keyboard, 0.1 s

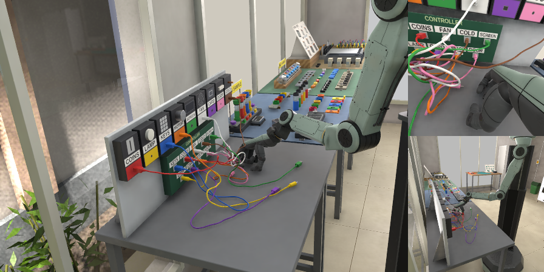R 117 697 1374, -32 89 -33, -71 0 71, 17, tips 22 31 128, 23 82 130, 8 52 90, -13 49 80. Base. Camera 1550, -3 36 93, 100 8 0

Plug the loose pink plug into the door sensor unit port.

> a9 f1 q1
